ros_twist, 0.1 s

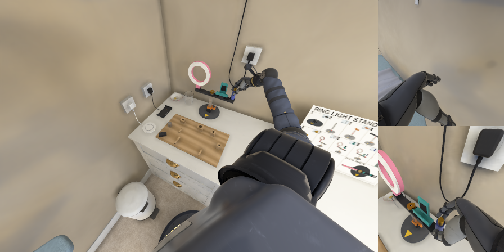R 424 -719 243, 39 30 -87, 60 -80 -1, 29, tips 14 24 124, 23 68 125, 6 68 125, -10 42 57, -22 41 51. L 428 500 429, 76 -21 -61, -26 -96 0, 96, tips 15 12 123, 21 -106 124, 4 -106 125, -13 -107 122, -28 -104 102. Base. Head -42 49. Camera 108 -52 703, 48 -43 -76, -67 -74 0

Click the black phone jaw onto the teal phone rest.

right_twist: {linear: {x: 0.000, y: 0.000, z: 0.000}, angular: {x: 0.00, y: 0.00, z: 0.00}}
right_gripper: {position: 0.035}
right_thumb: {thumb_x: 0.000, thumb_y: 0.000, thumb_z: 0.000}
right_index: {index_x: 0.000, index_y: 0.000, index_z: 0.000}
right_middle: {middle_x: 0.010, middle_y: 0.004, middle_z: 0.000}
right_ring: {ring_x: 0.000, ring_y: 0.007, ring_z: -0.015}
right_little: {little_x: 0.009, little_y: -0.010, little_z: 0.036}
left_twist: {linear: {x: 0.000, y: 0.000, z: 0.000}, angular: {x: 0.00, y: 0.00, z: 0.00}}
left_gripper: {position: 0.096}
left_thumb: {thumb_x: 0.000, thumb_y: 0.000, thumb_z: 0.000}
left_index: {index_x: 0.000, index_y: 0.000, index_z: 0.000}
left_middle: {middle_x: 0.000, middle_y: 0.000, middle_z: 0.000}
left_ring: {ring_x: 0.000, ring_y: 0.000, ring_z: 0.000}
left_little: {little_x: 0.000, little_y: 0.000, little_z: 0.000}
cmd_vel: {linear: {x: 0.000, y: 0.000}, angular: {z: 0.00}}
head: {pan: 0.00, tilt: 0.00}
